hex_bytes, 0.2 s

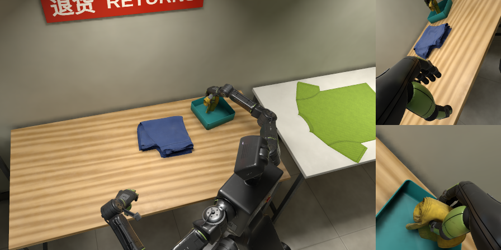R 261 1553 1521, -4 100 8, -52 -9 85, 21, tips 15 29 124, 21 64 126, 4 65 125, -13 60 122, -27 61 109. L -150 1410 685, 3 100 8, -33 8 -94, 59, tips 15 -10 125, 21 -84 125, 4 -84 125, -13 -85 121, -28 -87 110. Base. Camera 1673, 6 77 64, 100 -8 0

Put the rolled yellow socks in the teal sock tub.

8077EF83C800800800D01800800800800800800800800800800800800800800800800800800800800800616800800800800800800800800800800800800800800800800800800
